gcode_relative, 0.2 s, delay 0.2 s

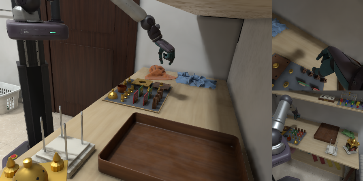R 459 620 232, -10 13 -99, 79 61 0, 17, tips 15 24 125, 15 69 125, 6 44 74, -10 40 66, -21 39 59. Camera 1263 -113 472, -77 52 -37, 53 84 8

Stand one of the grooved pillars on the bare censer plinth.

G91 G1 X-0.1 Y-0.3 Z0.2 A0.0 B0.0 C0.0 S16.7
